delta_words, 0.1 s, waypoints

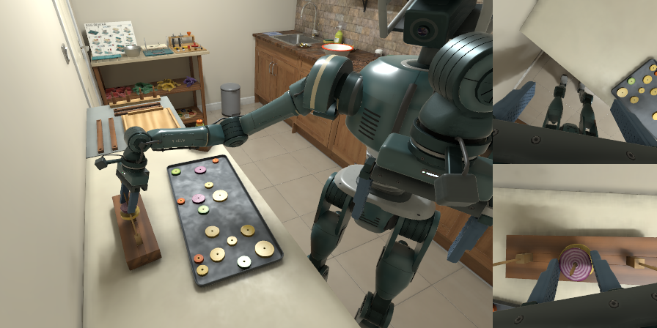R -357 581 618, -27 93 -25, -67 0 74, 45. L 211 286 257, 0 100 0, -80 0 60, 110. Base. Camera 690, 0 57 82, 100 0 0

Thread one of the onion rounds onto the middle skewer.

R down 12 tipleft 1 open 15 L right 0 B500500500
